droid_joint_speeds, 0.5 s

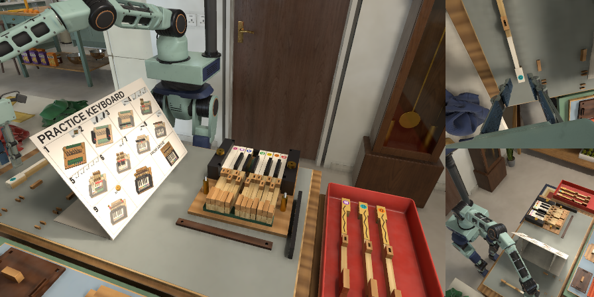R joints 5 73 -34 45 38 66 146, 708 -196 99, 9 1 -100, -5 100 1, 42. Torso joints 437. Base. Camera 1136 648 579, -79 -30 -54, -35 94 0

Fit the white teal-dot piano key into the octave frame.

[0.01, 0.04, 0.00, -0.02, 0.01, -0.01, 0.03, 0.69, 0.000, 0.000, 0.000, 0.000]
